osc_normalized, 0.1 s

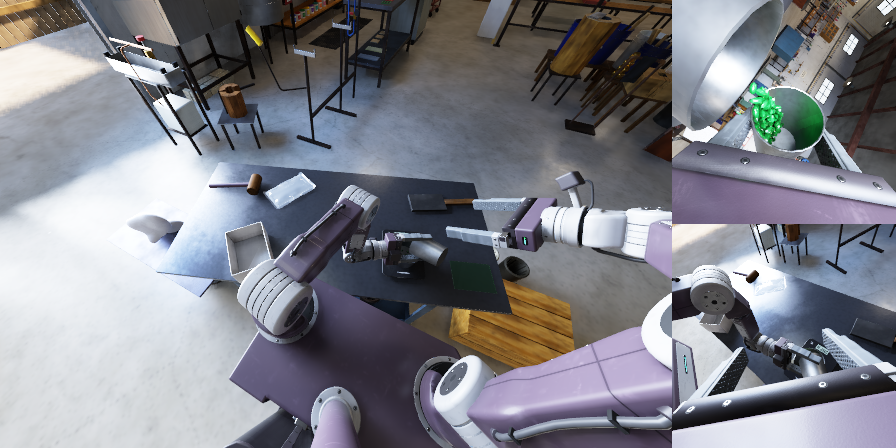R 411 -107 1218, 25 72 -65, 93 -36 -3, 110. L 474 -86 938, 50 -86 -1, 35 19 92, 81. Camera 5 31 1651, 49 25 -84, 45 -89 0

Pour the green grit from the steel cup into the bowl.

[0.000, 0.000, 0.000, 0.000, 0.000, 0.000, -1.00, 0.004, 0.008, 0.008, -0.040, 0.015, 0.010, -0.29]
